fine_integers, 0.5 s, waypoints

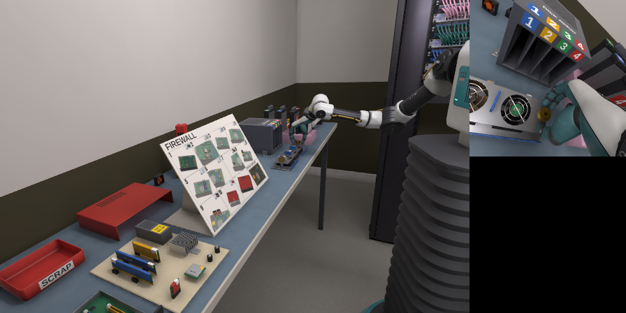R 489 -536 52, 0 0 -100, 84 -55 0, 34, tips 15 22 124, 24 72 125, 6 71 125, -10 40 63, -22 40 57. Base. Camera 563 857 479, 18 -92 -34, -98 -16 -6
48877,-53569,5209,27616,14936,30,3416,1523,2242,12406,2411,7175,12534,590,7142,12487,-983,4004,6345,-2164,3979,5675,0,0,0

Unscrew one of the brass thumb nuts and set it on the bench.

49103,-53581,5158,31325,-2507,-15,2520,1522,2643,12406,2405,6637,12532,590,6742,12487,-983,3998,6593,-2071,3880,6011,-2,8,0
